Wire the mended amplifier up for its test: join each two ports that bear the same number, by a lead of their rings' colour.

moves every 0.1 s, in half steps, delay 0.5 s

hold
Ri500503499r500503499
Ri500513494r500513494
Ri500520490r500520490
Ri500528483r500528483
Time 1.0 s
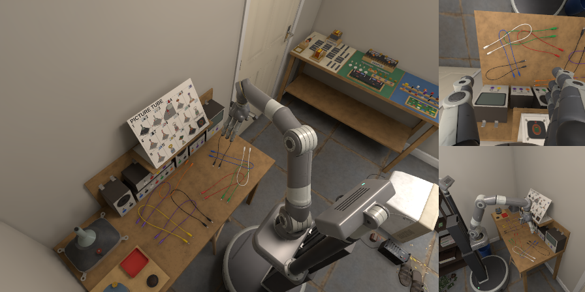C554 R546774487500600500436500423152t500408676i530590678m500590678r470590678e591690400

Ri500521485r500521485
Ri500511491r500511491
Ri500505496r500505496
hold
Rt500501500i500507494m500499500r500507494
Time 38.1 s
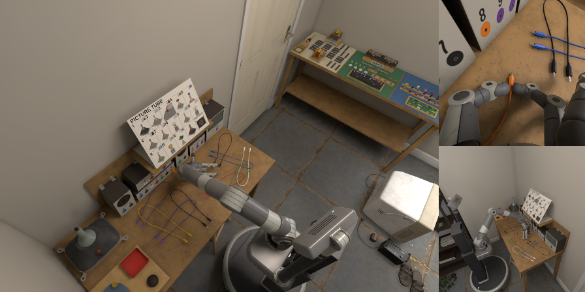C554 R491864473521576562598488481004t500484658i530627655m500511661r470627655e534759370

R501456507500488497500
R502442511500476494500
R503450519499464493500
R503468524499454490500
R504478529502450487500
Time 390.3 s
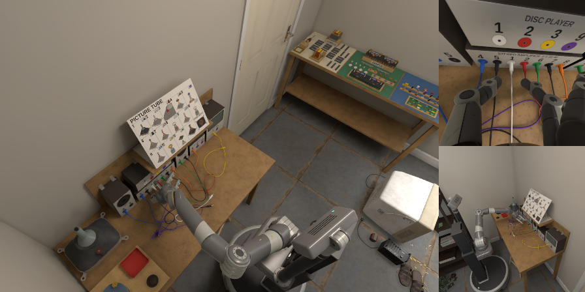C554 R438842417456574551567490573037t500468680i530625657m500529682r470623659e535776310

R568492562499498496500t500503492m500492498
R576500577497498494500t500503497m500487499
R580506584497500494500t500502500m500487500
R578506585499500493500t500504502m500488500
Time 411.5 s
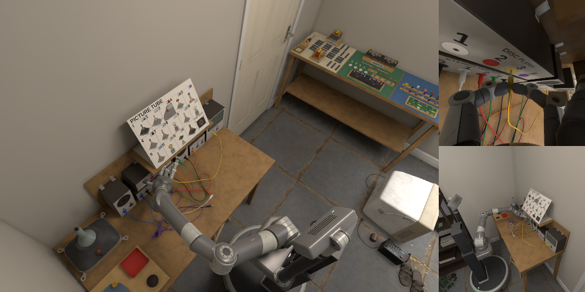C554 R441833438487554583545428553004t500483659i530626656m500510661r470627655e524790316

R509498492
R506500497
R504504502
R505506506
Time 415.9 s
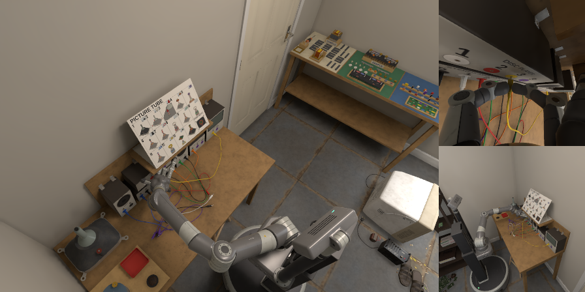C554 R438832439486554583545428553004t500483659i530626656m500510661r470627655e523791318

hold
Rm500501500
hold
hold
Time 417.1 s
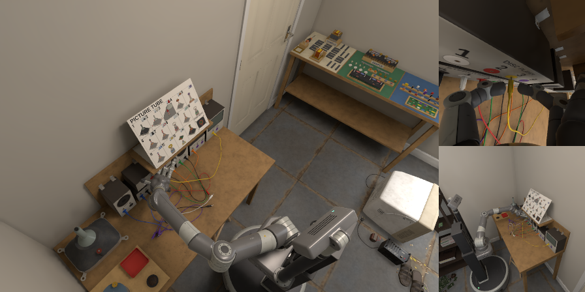C554 R438832439486554583545428553021t500476658i530625657m500521660r470625656e523791318

R528488463495502510500
R521490473497502508500
R512496486
R504498496499500501500
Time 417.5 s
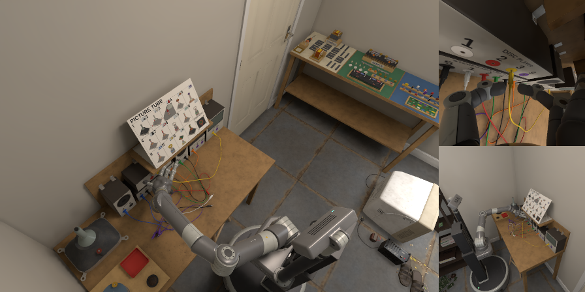C554 R442831434484555582548432555021t500477658i530625657m500521660r470625656e527787313

R501500499
hold
hold
Rt500498503m500503503
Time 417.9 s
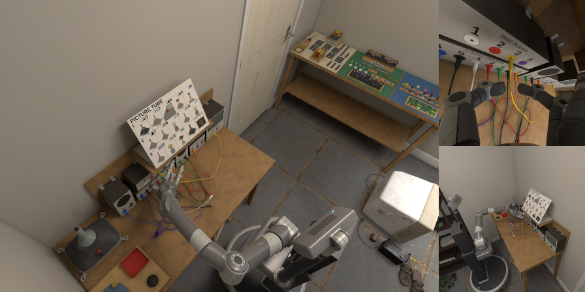C554 R448828426479556580554438557021t500477658i530625657m500521660r470625656e535782305

Rt500484514m500517513
Rt500462521m500542520
Rt500445516m500556515
Rt500450506m500550504
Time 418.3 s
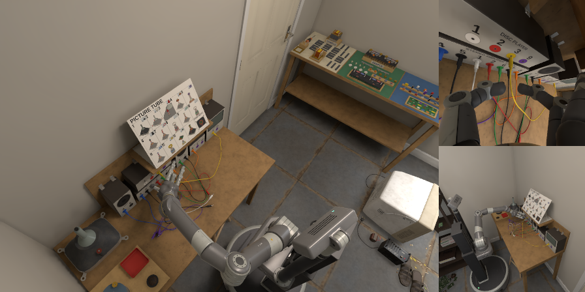C554 R449828425479556580554439558021t500477658i530625657m500521660r470625656e536781304

Rt500464498m500531498
Rt500481496
hold
hold
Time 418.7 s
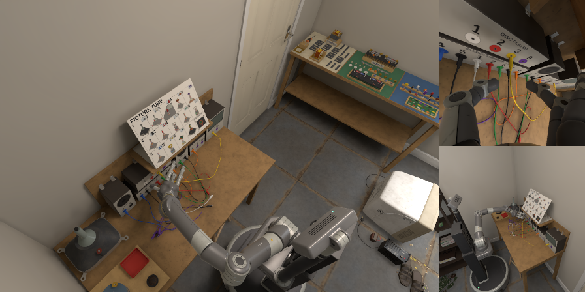C554 R449828426479557580554439558072t500454676i530625657m500549678r470625656e536781304

Rt500502498m500500498
Rt500513504m500485505
Rt500534509m500477507
Rt500536509m500476506
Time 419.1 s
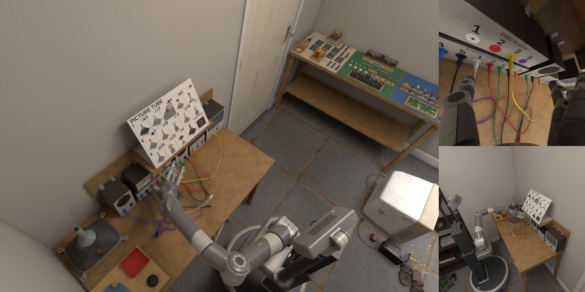C554 R448828426479556580554439558152t500410677i530625657m500590678r470625656e536781304

Rt500529505m500476504
Rt500518501m500476502
Rt500512499m500476501
Rt500511498m500480499
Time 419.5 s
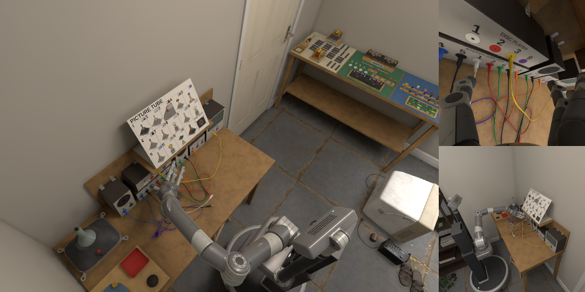C554 R448828426479556580554439558151t500413677i530625657m500588679r470625656e536781304

Rt500512497m500485498
Rt500514496m500489498
Rt500515495m500491497
Rt500515494m500493497
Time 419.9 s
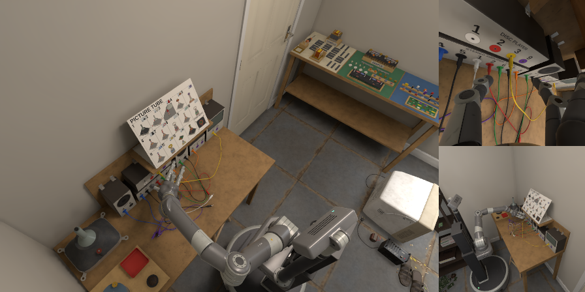C554 R449828426479557580554439558081t500448685i530625657m500553686r470625656e536781304

R499500501t500514495m500487495
R496500504t500508497m500491496
R493500510
R485502516t500501499
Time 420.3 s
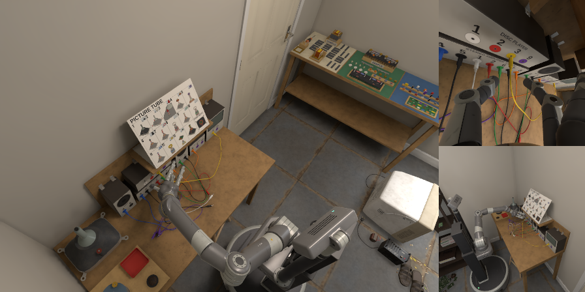C554 R448828426479557580554439558048t500463682i530625657m500534684r470625656e536781304

R476504522
R472506529
R472506531
R478508529
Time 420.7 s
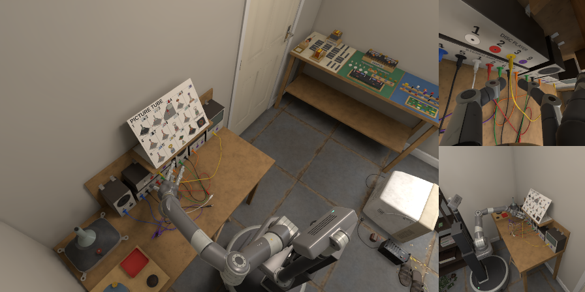C554 R448828426479556580554439558023t500476677i530625657m500522679r470625656e536782305

R485512525
R495512518
R502508509
R504504502
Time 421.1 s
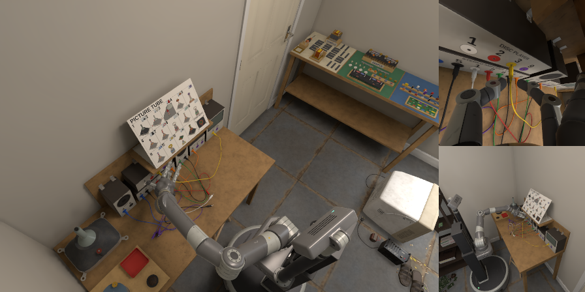C554 R443829431479557580554438557020t500477676i530625657m500521678r470625656e531783310

hold
hold
hold
R501500501t500505500m500494500
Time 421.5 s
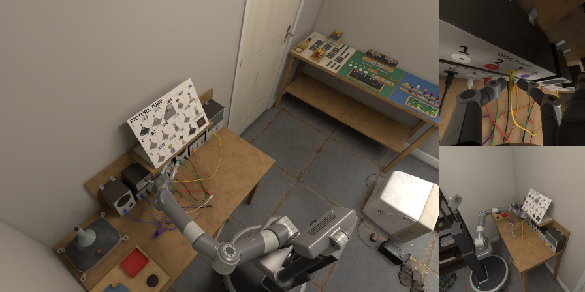C554 R440831436479557580554439558020t500477676i530625657m500521678r470625656e527785315

hold
Rm500494500
Rt500505500m500494499
Rt500505500m500494500
Rt500506498i500499501m500490496r500499501
Rt500519491i500494505m500470484r500494505
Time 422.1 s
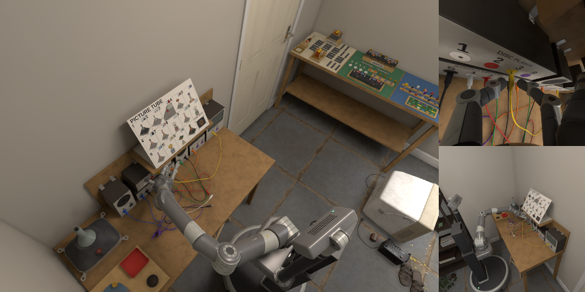C554 R440832436479556580554439558018t500478676i530625657m500520678r470625656e527785315

Rt500531482i500493506m500454468r500493506
Rt500534479i500493506m500450462r500492506
R501498499t500534479i500492506m500449462r500492506
Rt500534480i500492506r500492506
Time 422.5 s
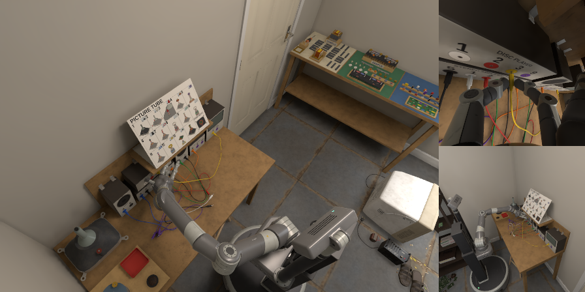C554 R440832436479557580554439558008t500482676i530625657m500514679r470625656e527785315

Ri500492506r500492505
Ri500492505r500492505
Ri500492505r500492505
Rt500533481i500494504r500492505
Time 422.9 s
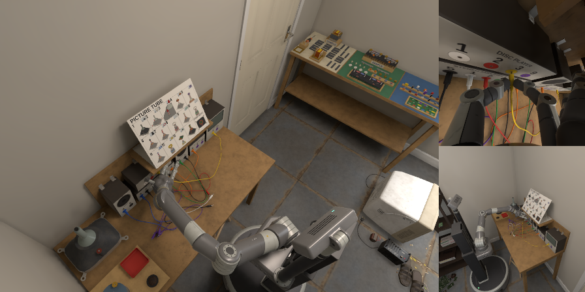C554 R440832437479556580554439558004t500485675i530619662m500512678r470618662e527785315

Ri500493504r500492505
Ri500496502r500492504
hold
Ri500498501r500496502
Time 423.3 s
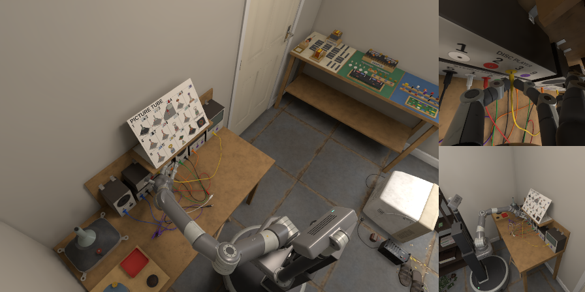C554 R440832437479557580554439558003t500485674i530609669m500512678r470608669e527785315

hold
hold
Ri500516490r500516491
Ri500521486r500521487
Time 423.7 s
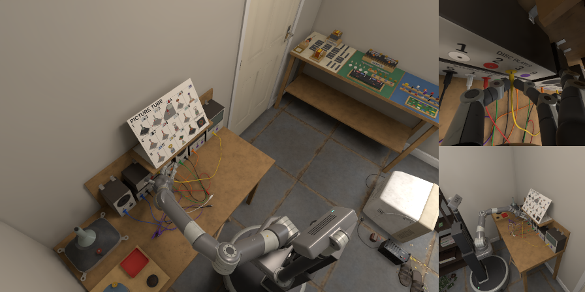C554 R440832437479557580554439558003t500485675i530601674m500512678r470599674e527785315

Ri500520486r500521487
Ri500515488r500518486
Rr500512490
hold
hold
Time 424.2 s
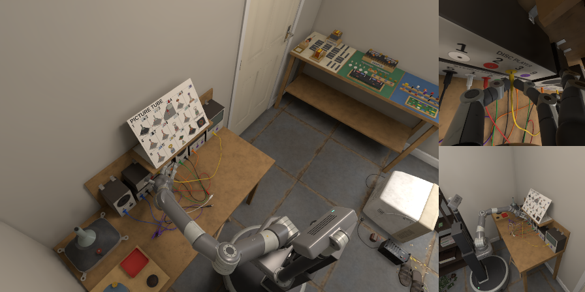C554 R440832436479557580554439558003t500485675i530607670m500512678r470603672e527785315

hold
hold
R497498503
R491498505
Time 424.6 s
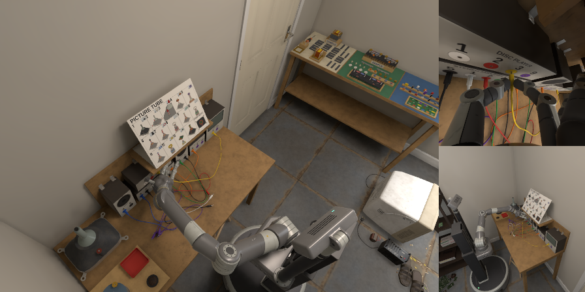C554 R440832436479557580554439558003t500485675i530625656m500512678r470622659e527785315

R488498508
R487498509
R488498508
hold
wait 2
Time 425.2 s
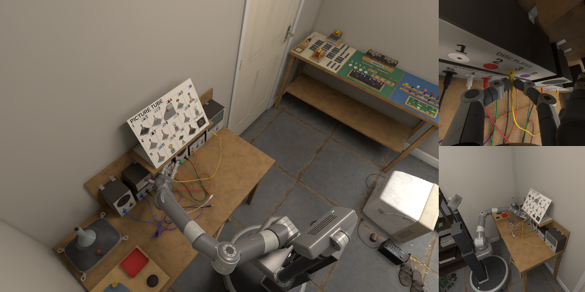C554 R440832437479557580554439558003t500485674i530626656m500512678r470624658e527785315

Rt500530483m500453467
R497500503t500514494m500476489r500501499
Rt500499500m500500501r500501500
R499500501t500498500m500501500
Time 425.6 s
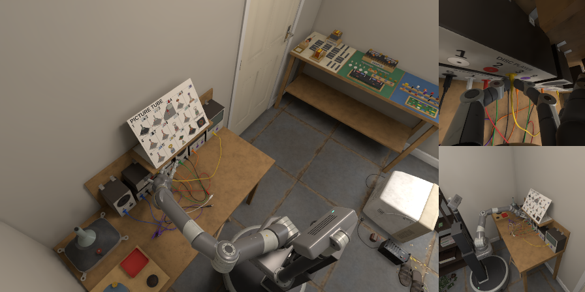C554 R439831437480557580554439558003t500485674i530626656m500512678r470624658e526786317

R504500496t500497500m500502500
R515502489t500497500m500503499
R531500474t500493500i500499500m500507499
R541496462i500499501m500507499
R544488454t500496501m500505500
R539482451
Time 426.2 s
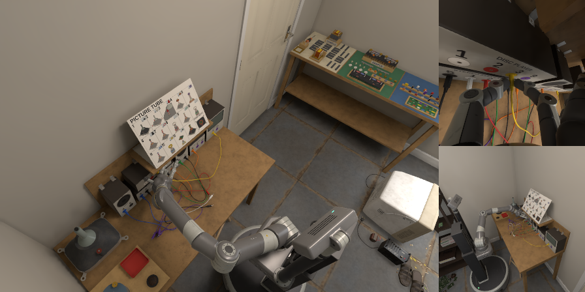C554 R439831437479557580554439558008t500483675i530626656m500514679r470623658e526786316

R532476449
R523472451
R517478465
R511488479
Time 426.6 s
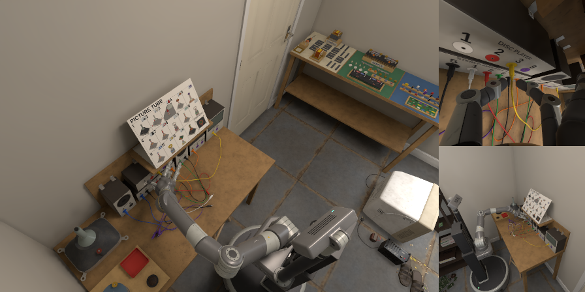C554 R443832434479557580554439558017t500479675i530625657m500519678r470624657e531783310

R505494490
hold
hold
hold
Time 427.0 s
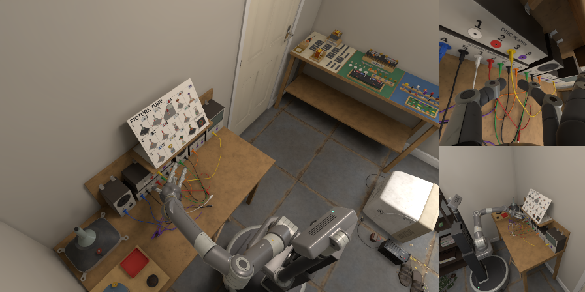C554 R451827423478556580554439558023t500476676i530625657m500522678r470624657e540780300

Rt500499500
Rt500490504m500510504
Rt500468507m500532506
Rt500446504m500553503
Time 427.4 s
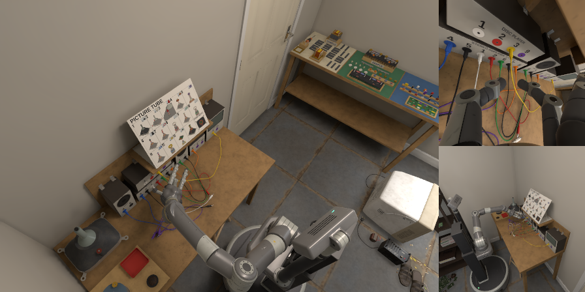C554 R453824418479556580554439558023t500476676i530625657m500522678r470624657e542779298

Rt500446498m500556497
Rt500457493m500539494
Rt500476493
hold
hold
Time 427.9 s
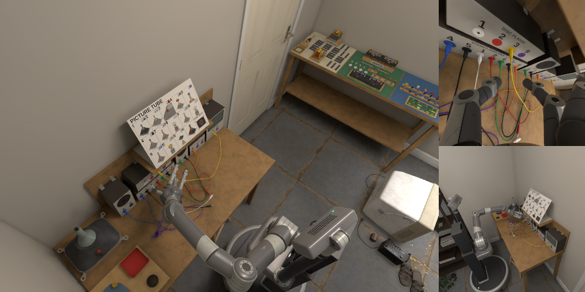C554 R453825418479557580554439558060t500459682i530625657m500542683r470624657e542780298

Rt500503499m500501498
Rm500492502
Rt500526508m500477507
Rt500537509m500477506
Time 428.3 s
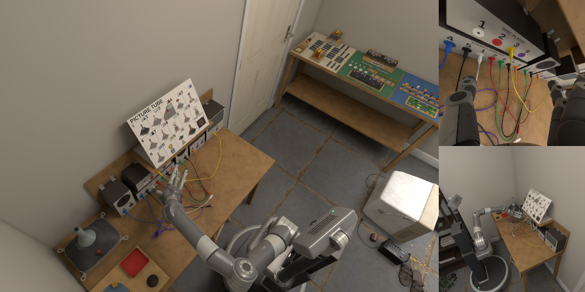C554 R453825418479556580554439558152t500410677i530625657m500589679r470624657e542780298

Rt500534507m500476505
Rt500523503m500476503
Rt500514500m500476501
Rt500511499m500478500
